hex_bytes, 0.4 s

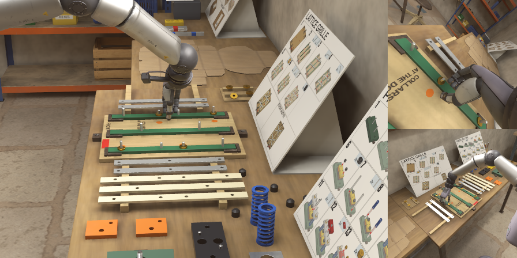R -62 603 1489, -8 100 -1, -13 0 99, 25, tips 12 20 104, 17 58 105, 3 56 105, -10 58 102. Base. Camera 628, 0 40 92, 100 -1 0

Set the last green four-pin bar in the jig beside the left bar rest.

804852804800800800A448008008008008008007F4814802800800800800800800
